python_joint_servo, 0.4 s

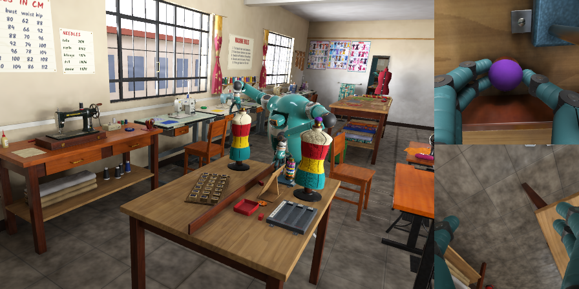R joints 70 107 -40 133 115 -92 -41, 294 -334 1073, 1 0 -100, 0 100 0, 118, tips 0 -68 145, 12 67 146, -12 67 146. L joints 78 74 -92 119 76 -62 -97, 371 272 800, 0 0 -100, 95 31 0, 33, tips 0 26 146, 12 -25 147, -12 -24 147. Torso joints 474. Base. Camera 1797 1561 1492, -55 -79 -27, -82 56 5
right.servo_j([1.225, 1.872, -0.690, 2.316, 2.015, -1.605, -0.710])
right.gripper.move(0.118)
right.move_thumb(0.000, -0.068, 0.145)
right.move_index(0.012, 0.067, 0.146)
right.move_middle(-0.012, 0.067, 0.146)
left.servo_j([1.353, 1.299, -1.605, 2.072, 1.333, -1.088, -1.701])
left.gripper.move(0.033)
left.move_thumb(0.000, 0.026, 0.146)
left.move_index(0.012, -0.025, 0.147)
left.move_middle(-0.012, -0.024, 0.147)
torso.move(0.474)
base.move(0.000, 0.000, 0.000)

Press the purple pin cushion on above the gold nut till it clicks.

right.gripper.move(0.119)
right.move_thumb(0.000, -0.069, 0.146)
right.move_index(0.012, 0.067, 0.147)
left.gripper.move(0.014)
left.move_thumb(0.000, -0.008, 0.129)
left.move_index(0.012, 0.002, 0.136)
left.move_middle(-0.012, 0.002, 0.136)
